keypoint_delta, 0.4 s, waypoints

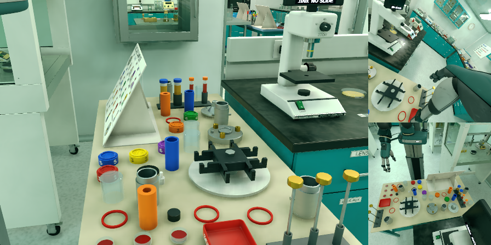R 18 9 715, 0 100 0, 100 0 -8, 96, tips 15 -12 123, 21 106 124, 4 106 125. Base. Camera 485, 0 39 92, 100 0 0

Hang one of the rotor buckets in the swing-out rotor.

R500609500499499500499499500t500500500i500500500m500500500 B500500500
